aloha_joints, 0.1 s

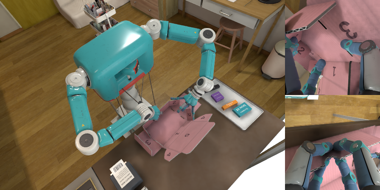R joints 75 43 -80 115 83 -52 41, 358 -17 807, -7 48 -87, 72 63 29, 0, tips 0 -9 121, 11 0 121, 0 5 123, -6 0 122. L joints 68 53 -77 95 121 -50 -56, 441 98 800, -17 -68 -71, -2 73 -69, 40, tips 0 27 123, 94 0 110, 0 -27 123, -94 0 110. Torso joints 364. Base. Camera 741 -309 1739, -49 28 -82, 66 74 -14
[1.179, 0.922, -1.338, 1.660, 2.106, -0.868, -0.983, 0.32, 0.000, 0.027, 0.123, 0.094, 0.000, 0.110, 0.000, -0.027, 0.123, -0.094, 0.000, 0.110, 1.318, 0.747, -1.400, 2.008, 1.454, -0.916, 0.711, 0.00, 0.000, -0.009, 0.121, 0.011, 0.000, 0.121, 0.000, 0.005, 0.123, -0.006, 0.000, 0.122, 0.364, 0.000, 0.000, 0.000]

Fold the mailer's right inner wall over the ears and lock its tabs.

[1.214, 0.904, -1.379, 1.661, 2.119, -0.837, -0.969, 0.32, 0.000, 0.027, 0.124, 0.096, 0.000, 0.109, 0.000, -0.027, 0.123, -0.097, 0.000, 0.108, 1.314, 0.741, -1.408, 2.001, 1.456, -0.921, 0.706, 0.00, -0.003, 0.016, 0.102, -0.015, -0.004, 0.103, 0.000, -0.034, 0.077, 0.033, 0.000, 0.062, 0.362, 0.000, 0.000, 0.000]
